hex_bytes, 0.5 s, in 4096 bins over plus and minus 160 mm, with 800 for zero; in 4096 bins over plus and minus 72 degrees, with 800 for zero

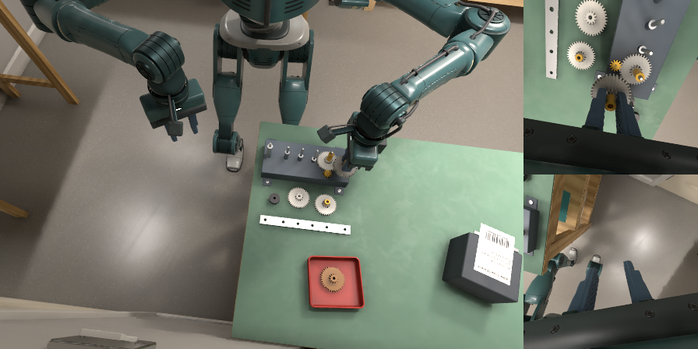R -146 574 365, 0 100 -1, -89 -1 -45, 37. L 227 620 319, 0 100 -1, 11 1 99, 15. Base. Camera 735, 4 91 42, 100 -5 0

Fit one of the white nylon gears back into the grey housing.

800800800800800800A9EAE59AA7D1800800800EA0800800800
